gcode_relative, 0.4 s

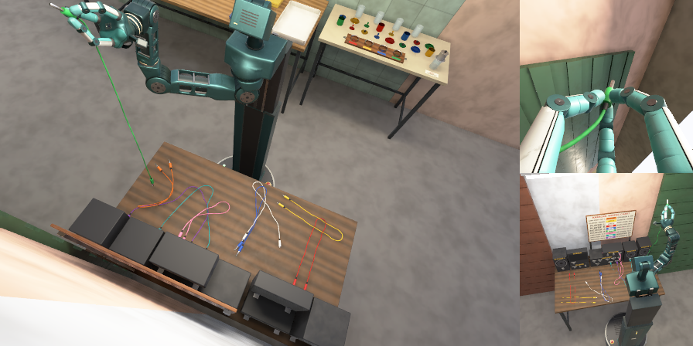R 462 -289 951, 76 -15 64, -64 -38 67, 8, tips 0 -11 151, 11 7 152, -10 6 151. Base. Camera 870 305 1374, -47 -10 -88, -39 91 11

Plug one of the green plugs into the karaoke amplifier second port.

G91 G1 X0.0 Y0.0 Z0.0 A0.0 B0.0 C0.0 S13.8
M100 (index) -0.1 0.0 0.0
